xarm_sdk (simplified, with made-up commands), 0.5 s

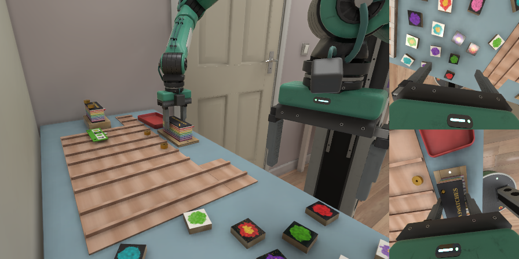R 316 -445 42, 0 0 -100, -98 21 0, 54. L 496 66 138, 0 0 -100, 0 -100 0, 110. Base. Camera 816 143 304, -67 -66 -34, -70 71 0
right.set_servo_cartesian([315.9, -444.6, 42.3, -179.8, -0.1, -102.0])
right.set_gripper_position(421)
left.set_servo_cartesian([496.1, 66.3, 137.7, -179.9, 0.1, 0.0])
left.set_gripper_position(850)
base.move(0.0, 0.0, 0.0)

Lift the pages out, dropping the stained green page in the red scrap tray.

right.set_servo_cartesian([315.5, -444.0, 41.5, -179.4, -0.2, -102.0])
right.set_gripper_position(351)
left.set_servo_cartesian([496.1, 66.4, 137.7, -180.0, 0.1, 0.0])
base.move(0.1, 0.1, 0.0)
